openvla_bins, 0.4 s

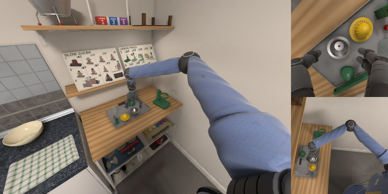R -118 97 978, 1 81 58, -100 -4 6, 111, tips 0 -67 177, 15 66 178, -15 66 178. Base. Camera 1592, 0 -81 -58

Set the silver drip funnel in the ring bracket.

130 145 137 128 128 128 164 128 135 128 128 125 128 128 124 128 128 128 128
